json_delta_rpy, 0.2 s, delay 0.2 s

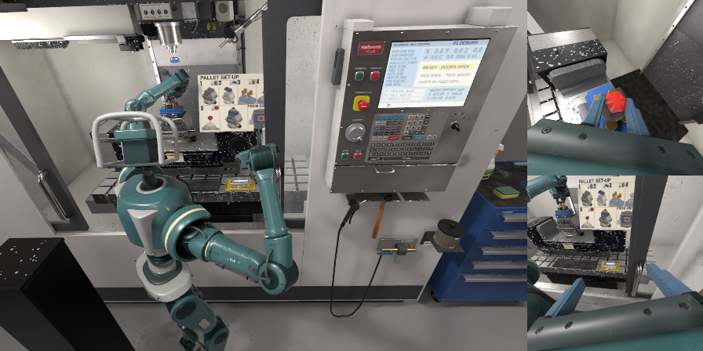R 335 -211 1453, 52 76 -39, 85 -50 17, 110. L 419 628 1448, -11 76 -65, 99 14 0, 34. Base. Camera -171 -826 1886, 55 63 -55, 74 -67 -3

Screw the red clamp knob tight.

{"left": {"position": {"x": -1.3, "y": 0.6, "z": -1.0}, "rotation": {"roll": -0.3, "pitch": -0.1, "yaw": -23.6}, "grip": 0.22}}
